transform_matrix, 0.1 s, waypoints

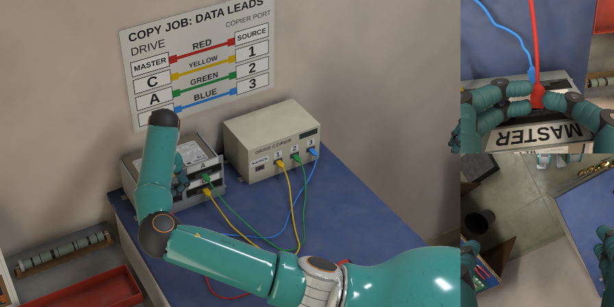R 334 -164 324, 0 0 -100, 0 100 0, 126, tips 0 -75 146, 12 74 147, -12 74 147. L 484 556 89, 8 10 -99, -29 95 7, 9, tips 0 13 129, 12 -13 130, -12 -13 131. Base. Camera -852 406 1290, 78 -1 -63, -4 -100 -4
right matrix: -1.000 0.002 0.001 0.334 0.002 1.000 0.003 -0.164 -0.001 0.003 -1.000 0.324; gripper: 0.126; thumb: 0.000 -0.075 0.146; index: 0.012 0.074 0.147; middle: -0.012 0.074 0.147
left matrix: -0.954 -0.291 0.077 0.484 -0.283 0.954 0.096 0.556 -0.101 0.069 -0.992 0.089; gripper: 0.009; thumb: 0.000 0.013 0.129; index: 0.012 -0.013 0.130; middle: -0.012 -0.013 0.131
base: 0.000 0.000 0.000

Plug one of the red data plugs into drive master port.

right matrix: -1.000 0.002 0.000 0.334 0.002 1.000 0.002 -0.163 0.000 0.002 -1.000 0.324
left matrix: -0.960 -0.252 0.125 0.478 -0.248 0.968 0.045 0.552 -0.132 0.013 -0.991 0.081; gripper: 0.016; thumb: 0.000 0.017 0.129; index: 0.012 -0.017 0.130; middle: -0.012 -0.016 0.131
base: 0.000 0.000 0.001
